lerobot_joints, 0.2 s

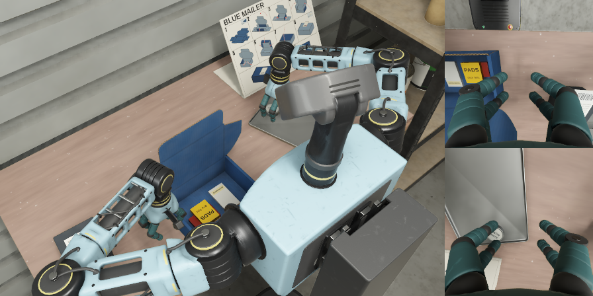R joints 77 63 -91 93 84 -78 -73, 486 -338 112, -1 1 -100, -23 97 1, 64, tips 19 -40 131, 19 40 131, -19 40 131, -19 -40 131. L joints 71 68 -85 137 75 -87 -20, 329 205 148, 1 0 -100, -1 100 0, 36, tips 19 26 131, 19 -26 131, -19 -26 131, -19 26 131. Torso joints 745. Base. Camera -225 449 1193, 49 -39 -78, -62 -79 0
{"right_j1.pos": 77.2, "right_j2.pos": 62.8, "right_j3.pos": -90.9, "right_j4.pos": 92.9, "right_j5.pos": 83.9, "right_j6.pos": -78.1, "right_j7.pos": -72.8, "right_grip.pos": 57, "right_thumb_x.pos": 18.6, "right_thumb_y.pos": -40.1, "right_thumb_z.pos": 130.9, "right_index_x.pos": 18.6, "right_index_y.pos": 40.1, "right_index_z.pos": 131.0, "right_middle_x.pos": -18.6, "right_middle_y.pos": 39.9, "right_middle_z.pos": 130.9, "right_ring_x.pos": -18.6, "right_ring_y.pos": -40.1, "right_ring_z.pos": 131.0, "left_j1.pos": 70.6, "left_j2.pos": 67.8, "left_j3.pos": -84.6, "left_j4.pos": 137.2, "left_j5.pos": 75.3, "left_j6.pos": -86.7, "left_j7.pos": -20.2, "left_grip.pos": 32, "left_thumb_x.pos": 18.7, "left_thumb_y.pos": 26.1, "left_thumb_z.pos": 131.2, "left_index_x.pos": 18.6, "left_index_y.pos": -25.8, "left_index_z.pos": 131.1, "left_middle_x.pos": -18.6, "left_middle_y.pos": -25.7, "left_middle_z.pos": 131.2, "left_ring_x.pos": -18.6, "left_ring_y.pos": 25.8, "left_ring_z.pos": 131.2, "t1.pos": 745.1, "forward.pos": 0.0, "left.pos": 0.0, "turn_left.pos": 0.0}

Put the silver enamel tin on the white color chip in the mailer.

{"right_j1.pos": 76.9, "right_j2.pos": 56.1, "right_j3.pos": -89.8, "right_j4.pos": 74.4, "right_j5.pos": 85.5, "right_j6.pos": -77.5, "right_j7.pos": -90.3, "right_grip.pos": 58, "right_thumb_x.pos": 18.6, "right_thumb_y.pos": -40.3, "right_thumb_z.pos": 130.9, "right_index_x.pos": 18.6, "right_index_y.pos": 40.6, "right_index_z.pos": 131.1, "right_middle_x.pos": -18.6, "right_middle_y.pos": 40.3, "right_middle_z.pos": 130.9, "right_ring_x.pos": -18.6, "right_ring_y.pos": -40.5, "right_ring_z.pos": 131.0, "left_j1.pos": 70.6, "left_j2.pos": 67.8, "left_j3.pos": -84.6, "left_j4.pos": 137.2, "left_j5.pos": 75.3, "left_j6.pos": -86.7, "left_j7.pos": -20.2, "left_grip.pos": 32, "left_thumb_x.pos": 18.7, "left_thumb_y.pos": 26.0, "left_thumb_z.pos": 131.7, "left_index_x.pos": 18.6, "left_index_y.pos": -25.7, "left_index_z.pos": 131.4, "left_middle_x.pos": -18.6, "left_middle_y.pos": -26.1, "left_middle_z.pos": 131.5, "left_ring_x.pos": -18.6, "left_ring_y.pos": 25.6, "left_ring_z.pos": 131.3, "t1.pos": 745.1, "forward.pos": -0.1, "left.pos": 0.0, "turn_left.pos": 0.0}
